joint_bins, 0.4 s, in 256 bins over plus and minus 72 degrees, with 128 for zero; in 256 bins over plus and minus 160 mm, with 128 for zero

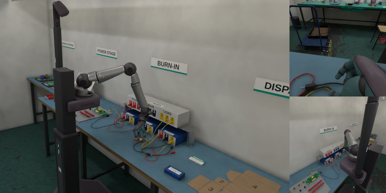R joints 36 73 -2 85 128 -58 24, 303 -404 88, -7 -57 -82, -99 12 0, 15, tips 15 26 125, 15 68 125, 6 43 74, -10 40 66, -21 39 60. Torso joints 856. Base. Camera -727 -1516 887, 65 70 -29, 74 -67 5

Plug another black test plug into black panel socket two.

126 131 116 137 102 153 133 40 128 128 128 128 128 128 128 128 128 128 128 128 128 128 128 128 128 128 128
